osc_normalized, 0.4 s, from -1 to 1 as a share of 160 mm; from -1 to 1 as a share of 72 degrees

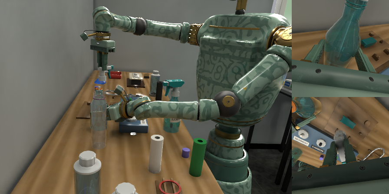R 568 -289 231, 0 -1 -100, 35 -94 1, 18. L 625 -157 76, 50 -82 -29, -85 -52 1, 69. Base. Camera 915 664 427, -50 -81 -31, -86 50 7

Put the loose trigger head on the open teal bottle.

[0.093, 0.236, 0.094, 0.004, 0.000, 0.600, 1.00, 0.000, 0.000, 0.000, 0.000, 0.000, 0.000, -0.17, 0.000, 0.000, 0.000]
